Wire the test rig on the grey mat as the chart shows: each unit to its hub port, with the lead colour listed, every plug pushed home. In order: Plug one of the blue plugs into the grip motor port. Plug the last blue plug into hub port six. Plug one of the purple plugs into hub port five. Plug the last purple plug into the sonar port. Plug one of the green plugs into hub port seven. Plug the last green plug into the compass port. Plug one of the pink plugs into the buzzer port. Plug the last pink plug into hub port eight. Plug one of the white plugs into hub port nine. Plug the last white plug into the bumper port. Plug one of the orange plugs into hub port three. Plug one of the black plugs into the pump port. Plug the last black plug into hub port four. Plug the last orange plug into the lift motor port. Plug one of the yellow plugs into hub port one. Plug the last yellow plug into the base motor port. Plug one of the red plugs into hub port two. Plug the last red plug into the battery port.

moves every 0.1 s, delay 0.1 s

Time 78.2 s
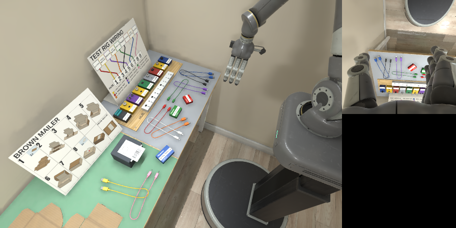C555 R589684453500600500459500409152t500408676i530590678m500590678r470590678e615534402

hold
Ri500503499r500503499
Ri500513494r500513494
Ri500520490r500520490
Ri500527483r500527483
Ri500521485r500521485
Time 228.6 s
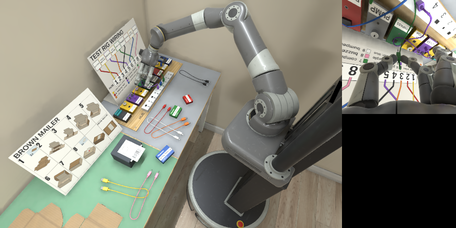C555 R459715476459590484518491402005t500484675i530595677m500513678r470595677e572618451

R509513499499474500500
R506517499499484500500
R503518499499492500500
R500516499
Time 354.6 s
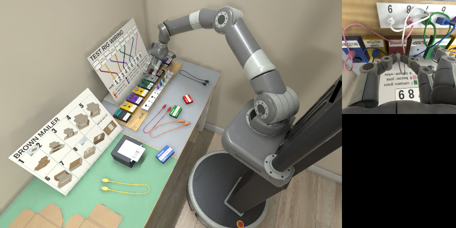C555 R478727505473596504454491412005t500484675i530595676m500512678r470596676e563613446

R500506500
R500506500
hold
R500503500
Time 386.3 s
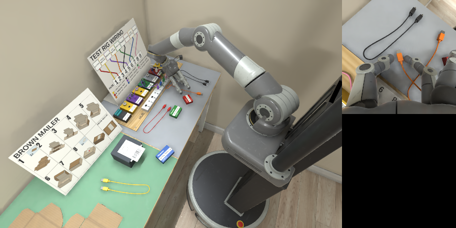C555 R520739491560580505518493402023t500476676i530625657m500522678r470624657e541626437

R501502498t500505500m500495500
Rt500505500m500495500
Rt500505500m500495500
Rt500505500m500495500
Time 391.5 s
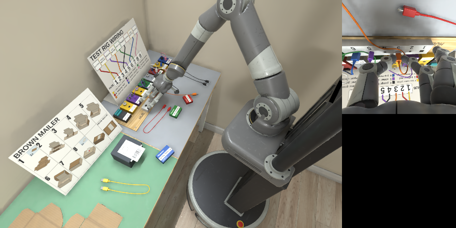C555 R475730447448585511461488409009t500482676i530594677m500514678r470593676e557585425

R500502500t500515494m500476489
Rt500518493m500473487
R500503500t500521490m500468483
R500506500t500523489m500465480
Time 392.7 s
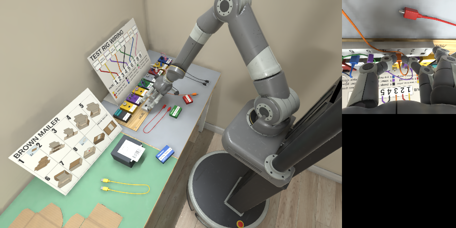C555 R475732448448584512461488409008t500483675i530594677m500514678r470594676e555586425

Rt500506498m500490497
R501500500t500499500m500501500
Rt500498500m500502500
Rt500497499m500502499
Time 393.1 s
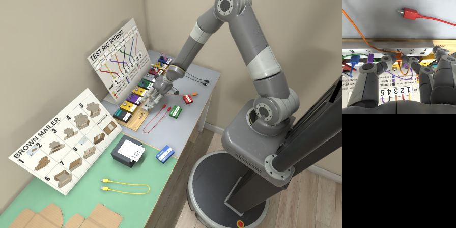C555 R475732448448585511461488409012t500481676i530594677m500516678r470594676e555586425

Rt500497499m500502499
Rt500497500
Rt500497500
hold
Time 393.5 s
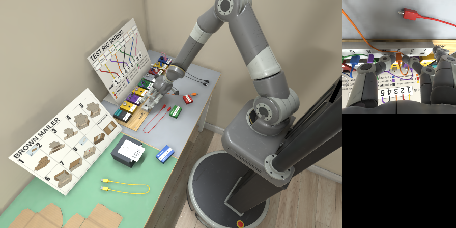C555 R475732448448585511461488409017t500478675i530594677m500519677r470594676e555586425

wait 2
R500489500500500499500
R500477499499501497500
R502469498498501492500t500500501i500514493m500502501r500514493
R503465499496501487500i500517491r500520489
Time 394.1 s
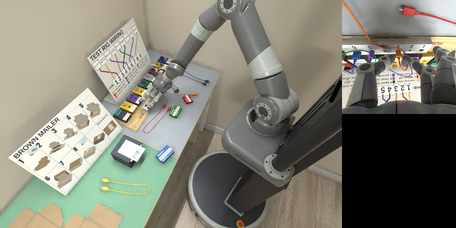C555 R476725447452587511459489409018t500477675i530595676m500519677r470595676e560580422

R511465503495502484500t500500501i500521487r500520488e517484492
R525469509495502483500i500515490m500501500r500516489e516485491
R537479513496501486500i500512490r500511491e519489498
R546492520497501490500i500508493r500507494
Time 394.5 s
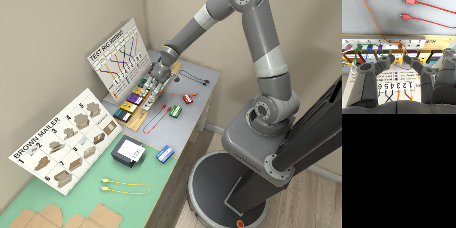C555 R484711449473596506455493411020t500477676i530618663m500521678r470620661e569574420

R551501524498501493500r500503497
R552504523498501495500r500505496
R552504522498501495500
R552503523499501494500
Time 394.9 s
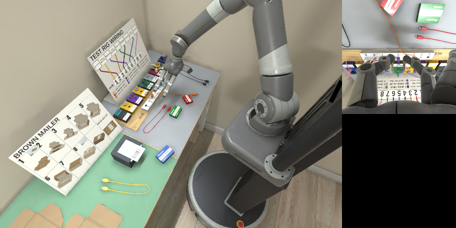C555 R503711458481598504454495412020t500477676i530624657m500521678r470622660e577572422

R552503524499501494500r500501499
R551503523499501494500
R551504522498501495500
R551504523498501495500
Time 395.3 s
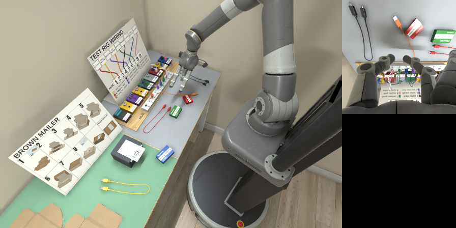C555 R529713470490599503452498412020t500477676i530624657m500521678r470625657e590572425

R551505523499501494500
R549506522499501494500
R540513518499501495500
R528526512
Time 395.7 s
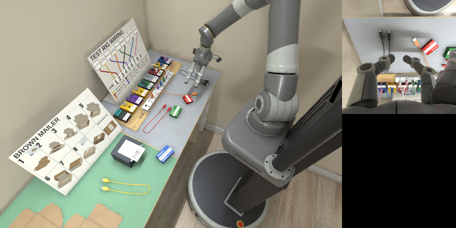C555 R551715480498600500451499413020t500477676i530624657m500521678r470625657e596575428

R515533507500500498500
R506531502
R501521500
R499509499
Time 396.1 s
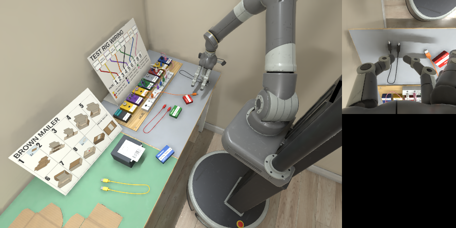C555 R557728482500600499451499413020t500477676i530624657m500521678r470625657e595582435

hold
hold
R500500500
R500505500
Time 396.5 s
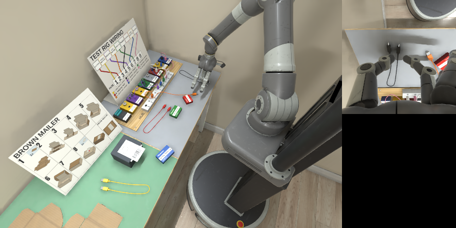C555 R557729482500600500451500413020t500477676i530624657m500521678r470625657e595582435

R500514501500501500500
R500519501
R500518501
R500515500
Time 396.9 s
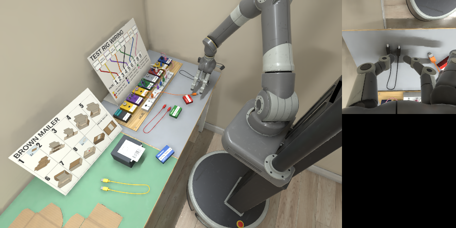C555 R557736483500600500450500413020t500477676i530624657m500521678r470625657e593587439

R500512500
R500512499t500497501
R500509500
Rt500497501
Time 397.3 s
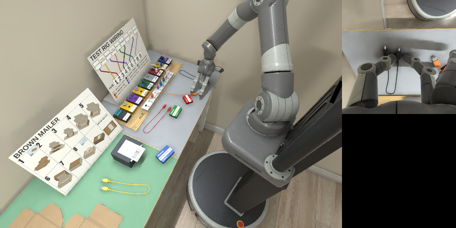C555 R557740483500600500450500413018t500479675i530624657m500520678r470625657e592589440

hold
Rt500497502
R500501500
Rt500496502m500502501
Rt500504501m500496501
